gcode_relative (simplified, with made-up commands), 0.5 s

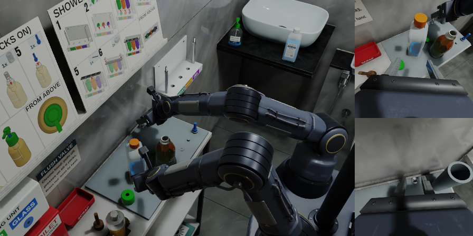R 705 -116 75, 70 -11 -71, -16 -99 0, 40. L 520 162 149, 57 -42 -71, -59 -81 1, 70. Base. Camera 101 729 1098, 33 -63 -70, -88 -48 1

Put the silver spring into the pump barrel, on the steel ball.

T1 G91 G1 X10.0 Y-3.6 Z-25.8 A0.0 B0.1 C-2.4 S40.3
T2 G91 G1 X0.0 Y0.0 Z0.0 A0.0 B0.0 C0.0 S70.6
